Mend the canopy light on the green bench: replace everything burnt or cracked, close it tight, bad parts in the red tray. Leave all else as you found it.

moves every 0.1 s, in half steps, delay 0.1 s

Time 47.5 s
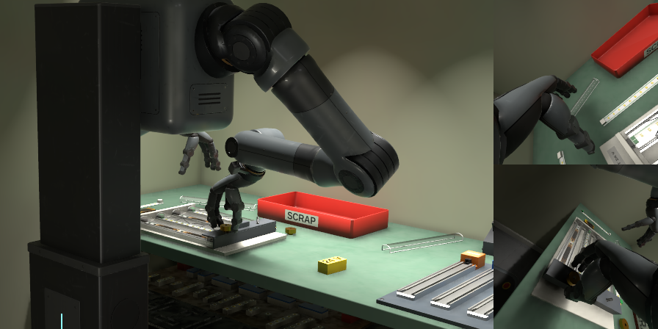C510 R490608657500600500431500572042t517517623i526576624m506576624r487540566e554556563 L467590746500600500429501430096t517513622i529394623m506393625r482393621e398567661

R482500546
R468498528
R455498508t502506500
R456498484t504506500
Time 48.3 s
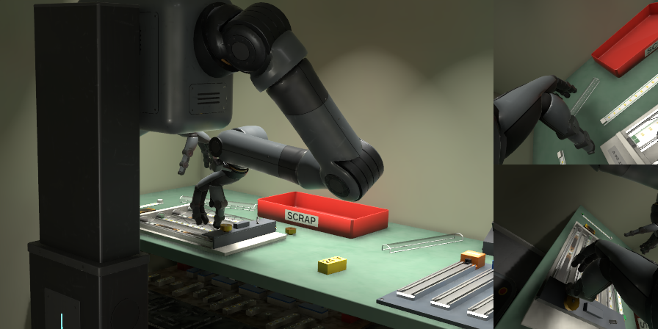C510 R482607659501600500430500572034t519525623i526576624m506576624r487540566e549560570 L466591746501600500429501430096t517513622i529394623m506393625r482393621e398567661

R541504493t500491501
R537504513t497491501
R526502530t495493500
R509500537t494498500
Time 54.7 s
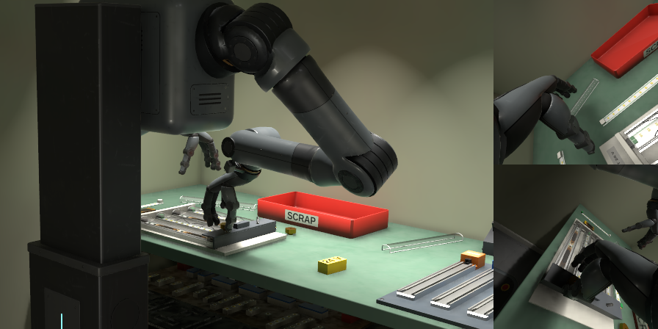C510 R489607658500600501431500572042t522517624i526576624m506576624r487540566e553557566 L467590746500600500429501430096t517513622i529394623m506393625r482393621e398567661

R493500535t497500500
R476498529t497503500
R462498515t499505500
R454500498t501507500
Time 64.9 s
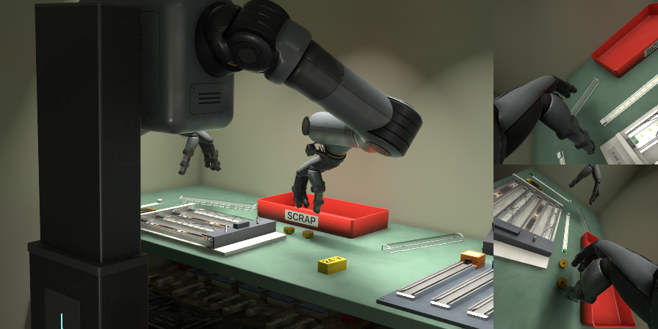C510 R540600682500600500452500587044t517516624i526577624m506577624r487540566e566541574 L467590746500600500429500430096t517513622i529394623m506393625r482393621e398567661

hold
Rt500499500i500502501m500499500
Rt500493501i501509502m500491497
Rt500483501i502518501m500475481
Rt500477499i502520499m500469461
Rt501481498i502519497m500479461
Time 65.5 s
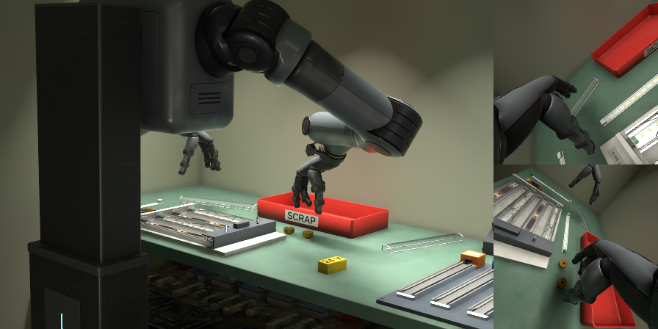C510 R540600682500600500451500587052t517505625i527590626m506559613r487540566e566541574 L467590746500600500429500430096t517513622i529394623m506393625r482393621e398567661

Rt500486497m500492472
Rt500492498
Ri500502500m500499494
hold
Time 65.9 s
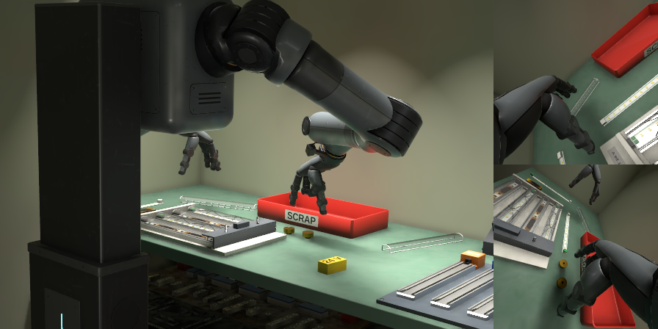C510 R540600682500600500451500587070t517488622i529605623m506544577r487540566e566541574 L467591746500600500429500430096t517513622i529394623m506393625r482393621e398567661

hold
hold
R494490499t500512502i499495502
R487484494500498500500t500517500i499489501
R464486485500496500500t500517497i499489501e505494495
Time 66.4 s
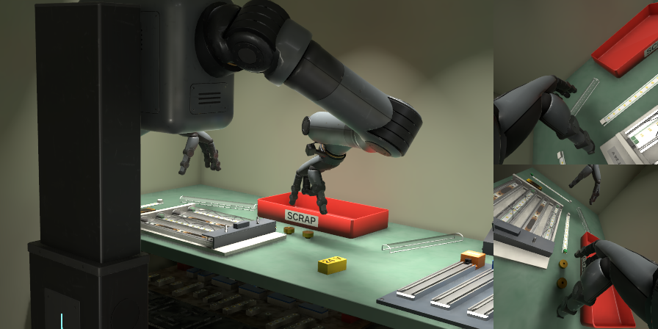C510 R540600682500600500451500587068t517489622i529604624m506544575r487540566e566541574 L467591746500600500429500430096t517513622i529394623m506393625r482393621e398567661

R437494476500494500500t500512491i499489498
R413496469500492500500t500512486i499489492
R398498463500490500500t500511488i499488487
R390500460500488500500t500511492i499489486
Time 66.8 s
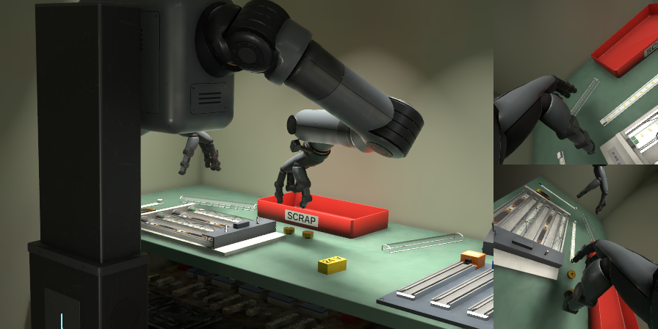C510 R528598678500600500448500585039t517510615i527588623m506544575r487540566e566542572 L467591746500600500429500430096t517513622i529394623m506393625r482393621e398567661

R392500460500490500500t500509497i499490491
R406500466500492500500t500505499i499490496
R425504472500492500500t500501500i500500499
R456514484t501503499i500499499m500500499r500500499
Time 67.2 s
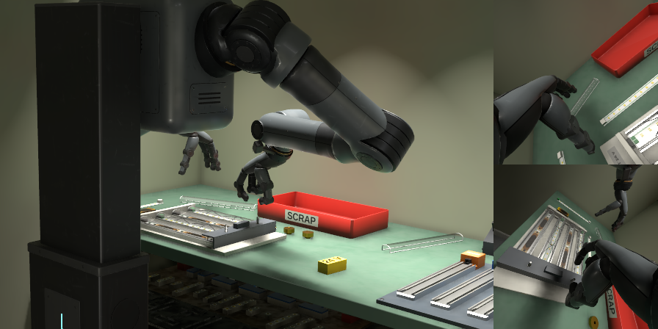C510 R505598669501600500442500581020t517522607i526573609m506544575r487540566e561548571 L467590746500600500429500430096t517513622i529394623m506393625r482393621e398567661

R485522494t500498500i500498500r500500501
R498516500t500498500i500499500r500500501
Rt500502500i499495499m500500498r500500499
Rt500501500i500498500m500500501r500500499
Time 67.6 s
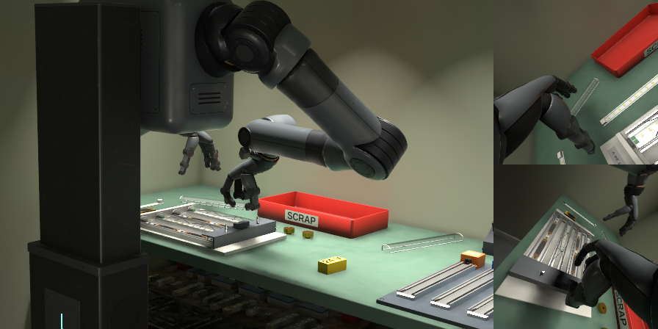C510 R500601667501600500440500580019t517521607i526572609m506544574r487540567e559551571 L467590746500600500429500430096t517513622i529394623m506393625r482393621e398567661

Ri500498500m500500501
Rt501506499i500495499m500500499r500500498
Rt500501500i500499500m500500501r500500501
Rt500505499i499495499m500500498r500500499
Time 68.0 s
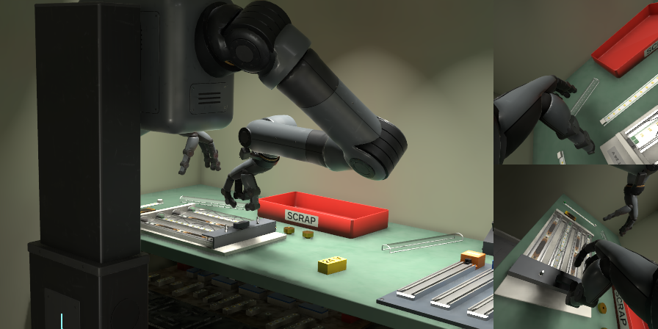C510 R500601667501600500440500580016t517524607i526569608m506544575r487540566e559551571 L467590746500600500429500430096t517513622i529394623m506393625r482393621e398567661

Rt499498501i500502501m500500501r500500502
R500502498
R500508498t500497501
R500518498
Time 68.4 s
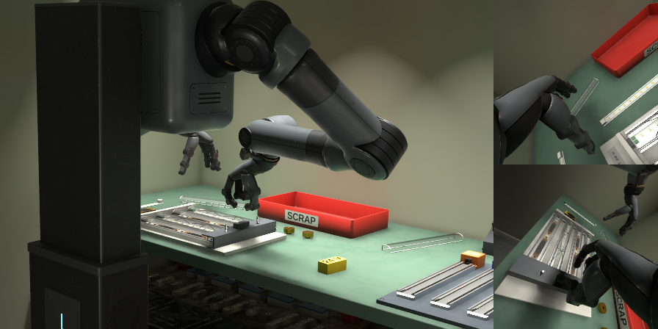C510 R500602667501600500440500580014t517525607i526568609m506544575r487540567e559551571 L467591746500600500429500430096t517513622i529394623m506393625r482393621e398567661

R500530500500500502500
R500540498
R500538498
R500530498
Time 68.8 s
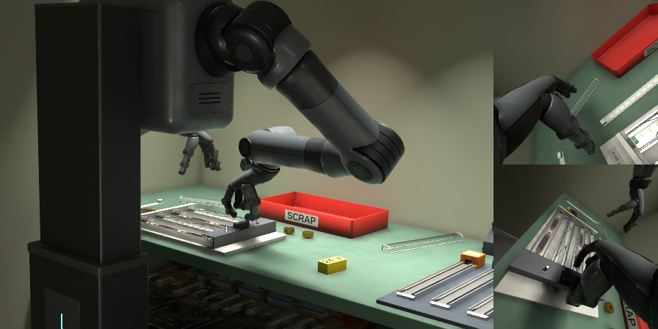C510 R500609667500600500440500580015t517524608i526569609m506544575r487540567e557552570 L467591746500600500429500430096t517513622i529394623m506393625r482393621e398567661

R498522500
R500518500
R500510500
hold
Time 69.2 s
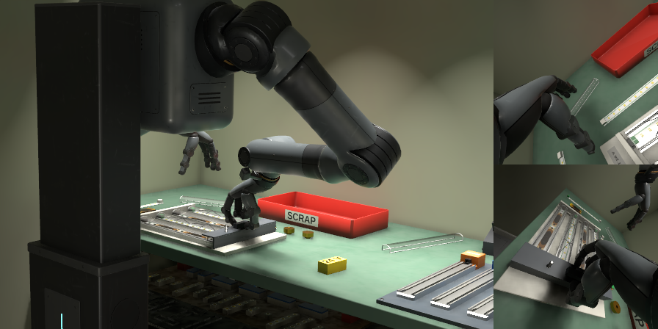C510 R500613667500600500440500580015t517524607i526569609m506544575r487540567e556554570 L467590746500600500429500430096t517513622i529394623m506393625r482393621e398567661

hold
Ri500501501
Rt500505500i500496500
hold
Ri500495500
Ri500496501
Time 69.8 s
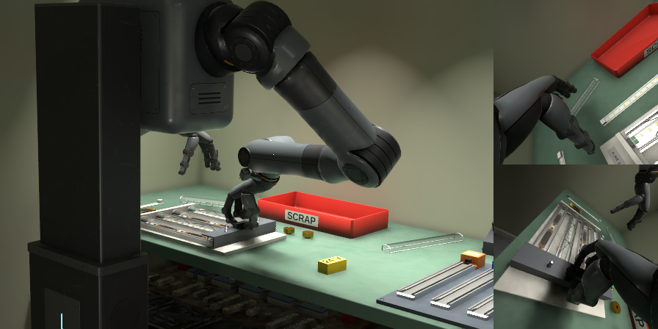C510 R500613667500600500440499580010t518528607i526565608m506544575r487540567e556554570 L467590746500600500429500430096t517513622i529394623m506393625r482393621e398567661

Ri500496501
Rt500501501i500496501
Rt500502500i500495500
Rt500503500i500495500
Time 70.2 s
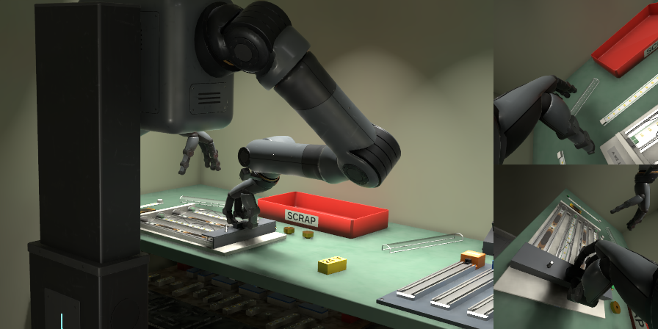C510 R500613667500600501440499580006t518529607i525561609m506544575r487540567e556554570 L467590746500600500429501430096t517513622i529394623m506393625r482393621e398567661

Rt500503500i500495500
Rt500498500i500500501
Rt500502499i500497498m500500499r500500499
Rt501507497i500493496m500500497r500500497
Rt501511496i499491494
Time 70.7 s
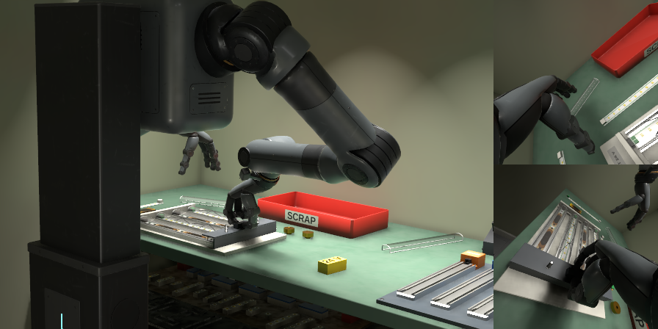C510 R500613667500600501440499580003t518530607i525557608m506544574r487540566e556554570 L467591746500600500429500430096t517513622i529394623m506393625r482393621e398567661

Ri499491495m500500497r500500497
R502498498t501510497i499490495m500500497r500500497
R502488498m500500497r500500497
R502476498i499489494m500500497r500500497
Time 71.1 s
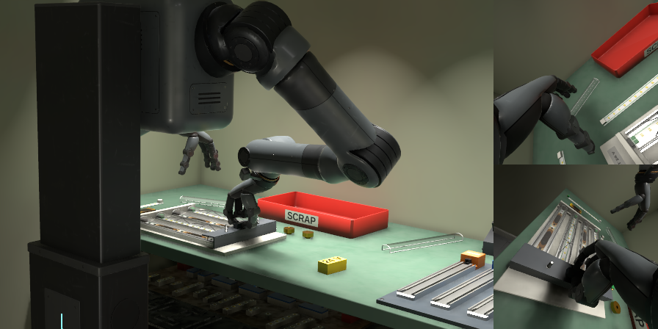C510 R500612667500600500440500580001t517533607i525557609m506544570r487540562e556554570 L467591746500600500429500430096t517513622i529394623m506393625r482393621e398567661

R500466500m500500497r500500497
R500456500
R502446500m500500497r500501497
R506438499498504500500
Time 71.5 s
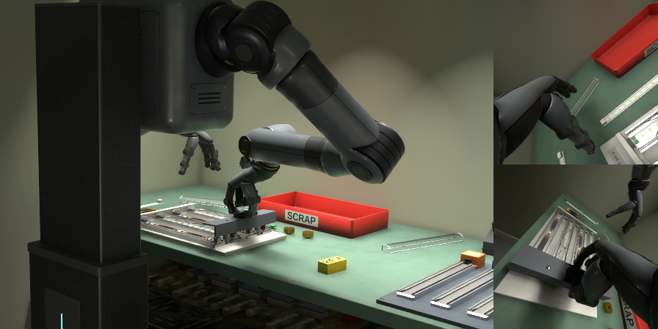C510 R500605667500600500440500580001t517533607i525557609m506544567r487540559e558552570 L467590746500600500429500430096t517513622i529394623m506393625r482393621e398567661

R517434496494510499500
R537444493488524498500m500501498r500501499
R564470488480544497500
R583492484476558499500
